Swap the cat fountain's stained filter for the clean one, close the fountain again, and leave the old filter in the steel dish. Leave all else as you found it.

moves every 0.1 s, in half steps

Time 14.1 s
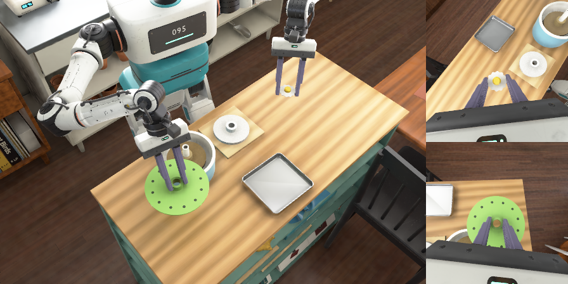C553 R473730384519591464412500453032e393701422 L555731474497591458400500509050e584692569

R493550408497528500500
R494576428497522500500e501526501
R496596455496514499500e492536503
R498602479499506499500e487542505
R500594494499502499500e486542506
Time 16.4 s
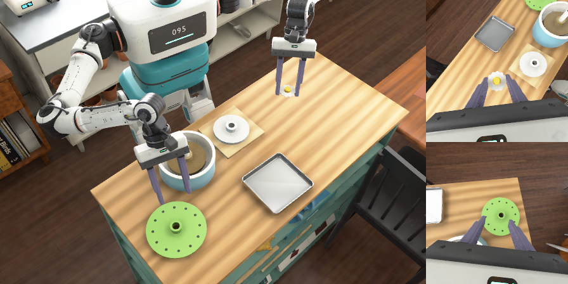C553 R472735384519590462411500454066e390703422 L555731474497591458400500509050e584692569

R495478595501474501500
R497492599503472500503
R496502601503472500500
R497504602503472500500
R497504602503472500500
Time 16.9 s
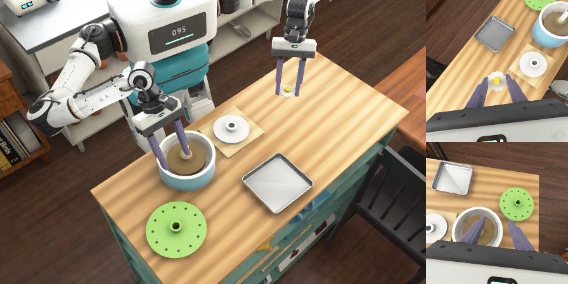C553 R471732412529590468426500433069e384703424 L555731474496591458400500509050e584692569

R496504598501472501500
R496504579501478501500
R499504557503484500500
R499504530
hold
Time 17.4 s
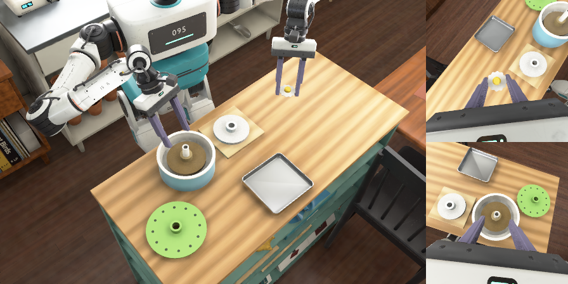C553 R471732430534590474439500421069e384703424 L555731474497591458400500509050e584692569

R501500501
hold
hold
hold
hold
R506516497
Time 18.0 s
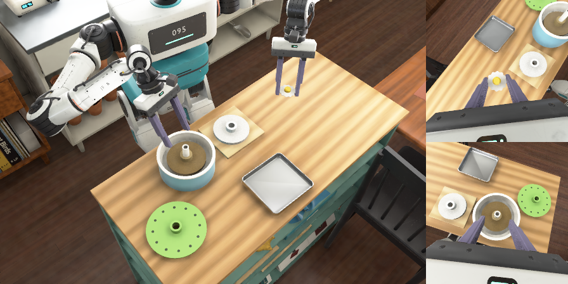C553 R471733430534591474439500421069e384703424 L555731474497591458400500509050e584692569

R513534493500498500494
R518550487e500518503
R524560484500500500492
R522558485
R517550488
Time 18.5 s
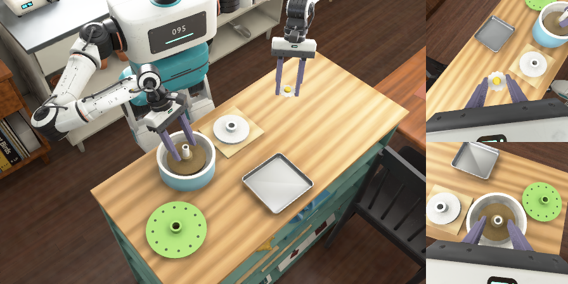C553 R476747426533591475440500420061e385709424 L555731474497591458400500509050e584692569

R511530491
R507514496500500500460
R501506499500500500460
R500504500500500500460
hold
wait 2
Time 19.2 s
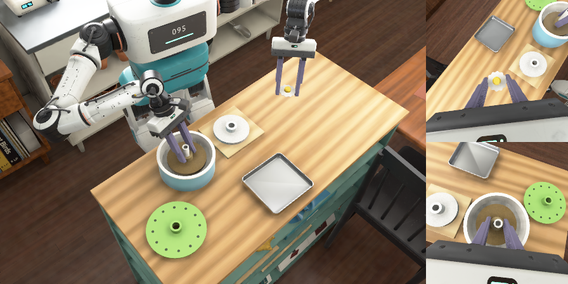C553 R478750425534591475440500420036e385712424 L555731474497591458400500509050e584692569

R500488500
R500470500
R500450500
R500442500
R500440500
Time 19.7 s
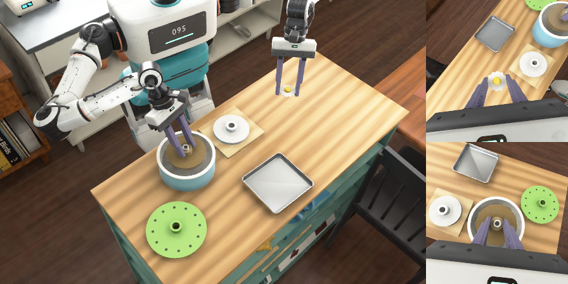C553 R477741425534591475440500420036e388707423 L555731474497591458400500509050e584692569

R504442498
R527446495
R556456490499502499500
R579478484499504499500
R591498482499506499500
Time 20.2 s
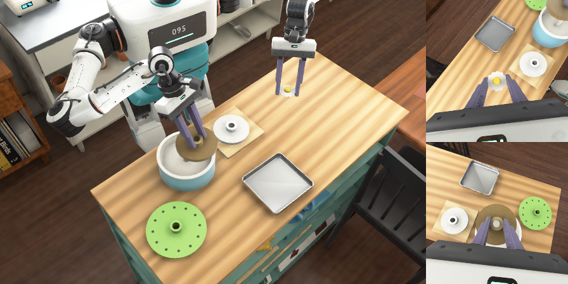C553 R488728423533591475439500421036e402701421 L555731474497591458400500509050e584692569

R596506480499506499500e584486505 Le500502500
R597508479499504499500
R597514479499504499500
R596520480499504499500
R593528481497504497500
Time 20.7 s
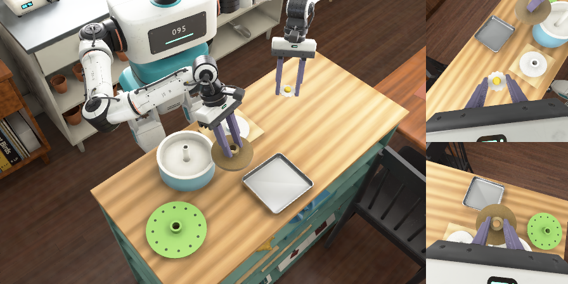C553 R515732417531591474435500424036e425698424 L555731474497591458400500509050e584692569

R590536481497504497500
R586544482499504499500
R583550482500504497500
R580556482498504496500
R576556484
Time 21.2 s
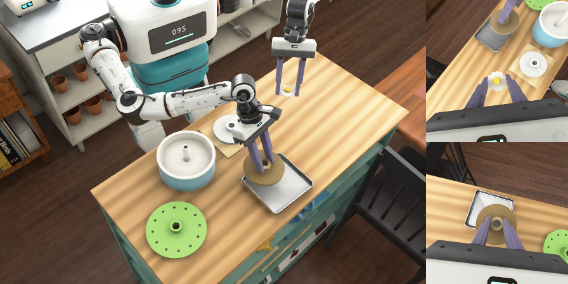C553 R538744412530591472432500427036e445701433 L555731474497591458400500509050e584692569

R559546487497502497500
R539532490
R521518495
hold
hold
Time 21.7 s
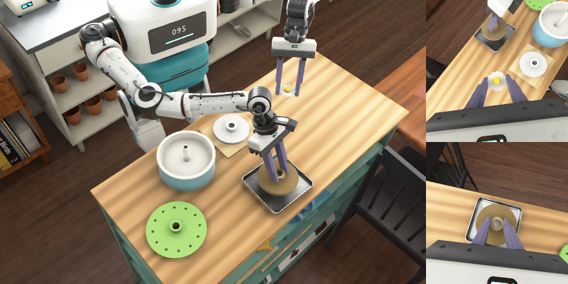C553 R548751410531591471431500427036e454703439 L555731474497591458400500509050e584692569

hold
R501516499
R501530499
R501536499
R500534500501500501500
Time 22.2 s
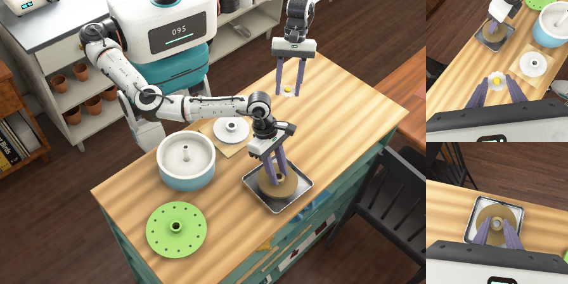C553 R548757410531591471431500427036e453706439 L555731474497591458400500509050e584692569

R500528500
R501518501500500500534
R500510500
Re497494497
hold
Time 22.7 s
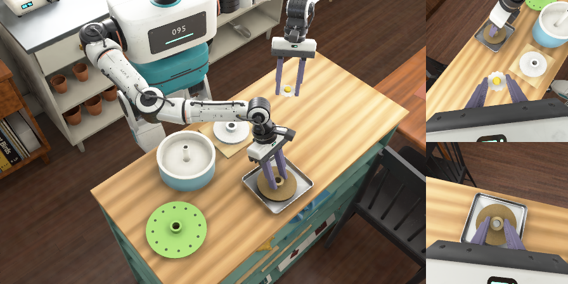C553 R548761410530591472431500427051e454708440 L555731474497591458400500509050e584692569

R500500500
hold
hold
hold
R500474500500500500521
R497448503500500500540
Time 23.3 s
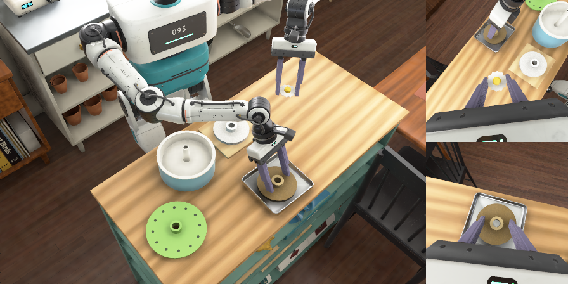C553 R548759410530591471431500428070e453706439 L555731474497591458400500509050e584692569

R486436520500496500540
R470442540500490500540
R453466558500484500540
R442492572500480500524
R441506579501480501500e445516467
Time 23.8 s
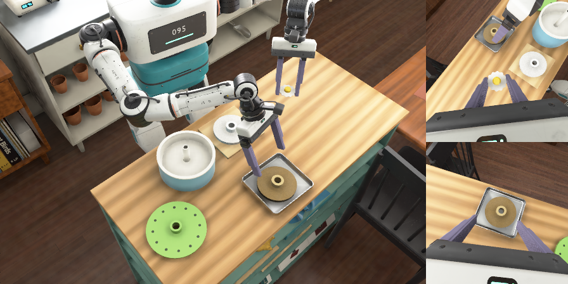C553 R540747420533590474438500421115e443705432 L555731474496591458400500509050e584692569

R440508581501480501500e451508473
R438508579501478501500e453512477
R437508581501478501500
R439508582501478501500
R440508581503478503500
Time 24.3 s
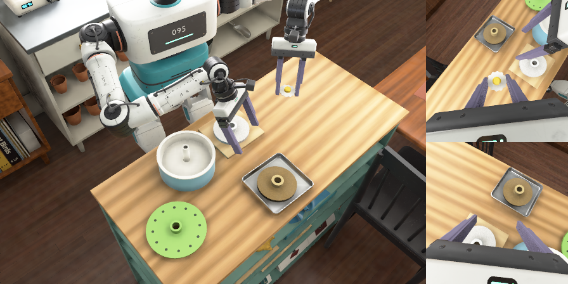C553 R523749445539590481457500410115e431708426 L555731474496591458400500509050e584692569

R440506581503480503500
R441506577501480501500
R452506562501484501500
R467504543500488503500
R484504523
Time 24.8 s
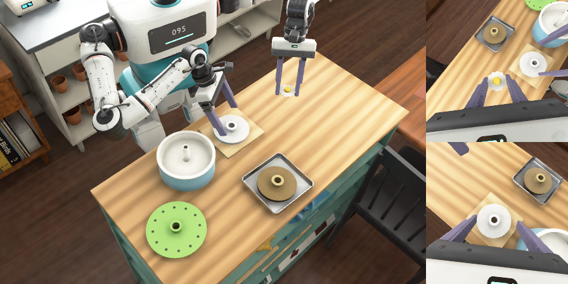C553 R509750463541590488472500404115e426711425 L555731474497591458400500509050e584692569

R495502509501498501500
hold
hold
hold
hold
hold
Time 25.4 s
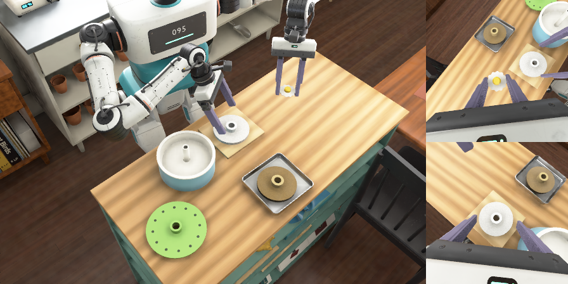C553 R509750464541591489473500404115e426711425 L555731474497591458400500509050e584692569

R508520500
R518538498
R521540498
R518534498500500500460
R511524497500500500460
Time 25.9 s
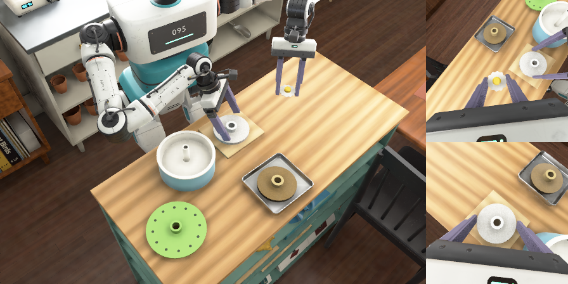C553 R513759463540591489473500404115e428715427 L555731474497591458400500509050e584692569

R506514500500500500460
R503506500500500500460
R500502500500500500460
R500500500500500500460
R500498500500500500460
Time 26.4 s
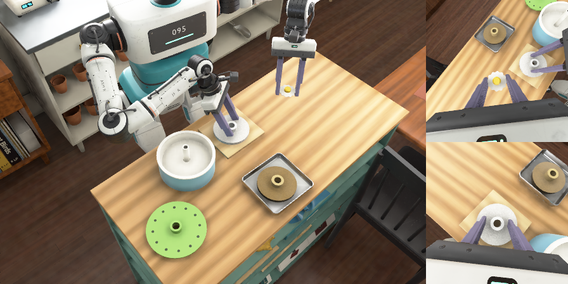C553 R514760463540591489473500404052e428716427 L555731474497591458400500509050e584692569

R500498500500500500460
R500500500500500500460
hold
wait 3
R500472500e500480494
R499440499e504460493
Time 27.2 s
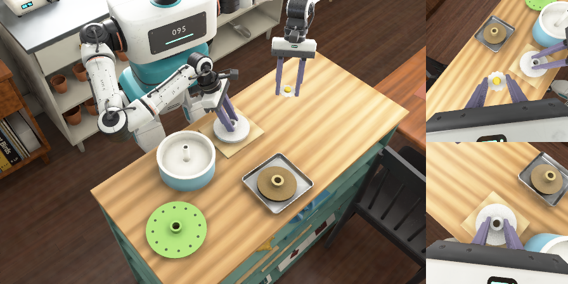C553 R514758463540591489473500404036e428715427 L555731474497591458400500509050e584692569

R496414496
R490400490500502500500
R475404474500508500500
R459420453500514500500
R443448435500518500500
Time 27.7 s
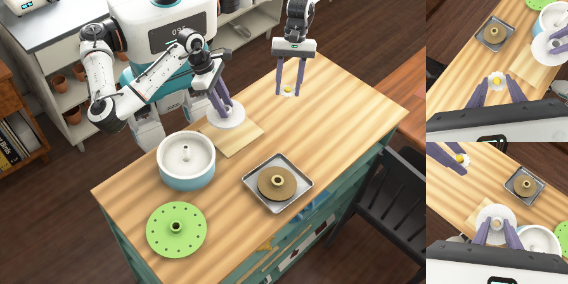C553 R508733457540591487468500405036e425701424 L555731474496591458400500509050e584692569

R430474423500520500500e415478480 Le500500500
R426492418500522500500e399474484
R426500418500524500500 Le499492501
R426502418500524500500
R429502421500522503500
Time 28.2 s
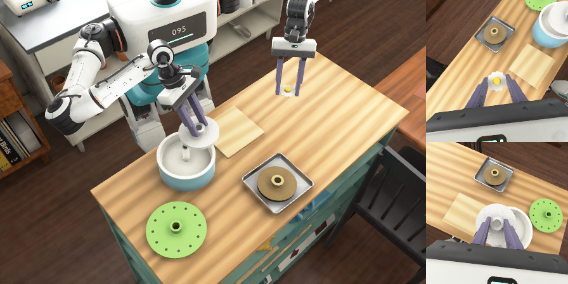C553 R485730433537590478447501415036e399699421 L555731474496591458400500509050e584691569

R442502436500518503500
R458502454499514501500
R477502475
hold
hold
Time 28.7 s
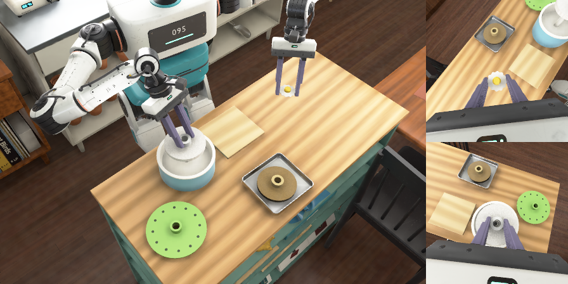C553 R477731425534591475440500420036e388700423 L555731474497591458400500509050e584691569

hold
hold
R500508500
R501516501501502501500
R501522501
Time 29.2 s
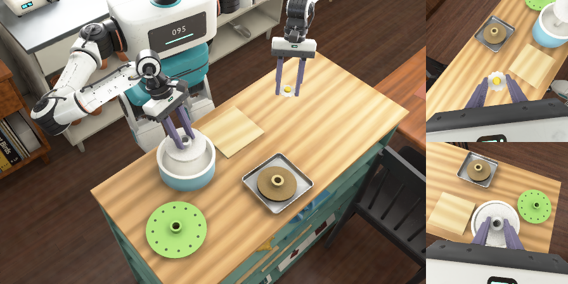C553 R477733425533591475439500421036e388701423 L555731474497591458400500509050e584691569

R500528500
R500542500
R500554500
R500558500
R500554500
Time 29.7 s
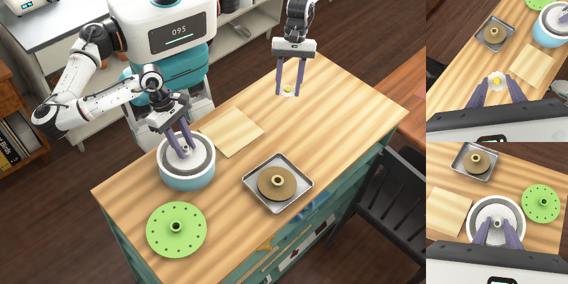C553 R477745425533591475439500421036e386707424 L555731474497591458400500509050e584691569

R500538500
R499522501
hold
R500502500
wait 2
R500500500501498499533
